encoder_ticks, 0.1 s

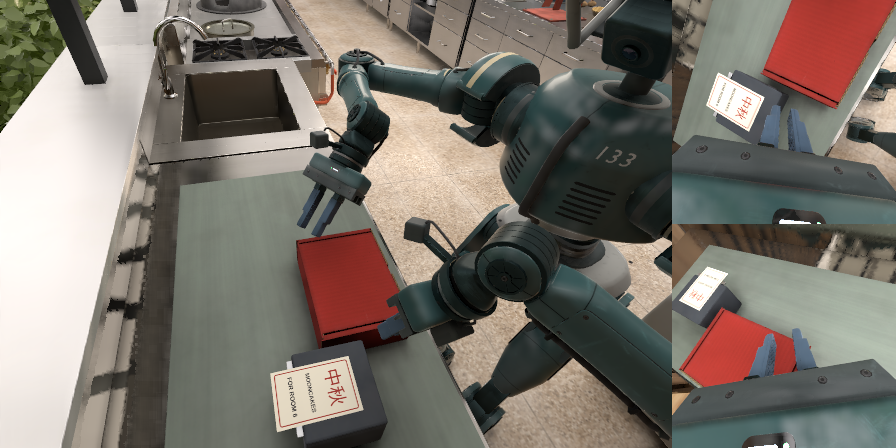R joints 80 65 -78 131 -127 62 52, 480 -178 141, 68 28 -68, 38 -93 0, 24. L joints 85 38 -73 111 -99 80 -22, 472 61 148, 28 -34 -90, -95 1 -31, 13. Torso joints 343. Base. Camera 678 236 588, -37 -62 -69, -87 48 4
2960,2783,1158,3542,604,2753,2638,24,3010,2477,1220,3309,921,2957,1800,13,343,0,0,2048

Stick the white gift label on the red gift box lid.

2954,2770,1166,3512,641,2728,2637,24,3010,2477,1219,3307,921,2957,1799,13,343,0,0,2048
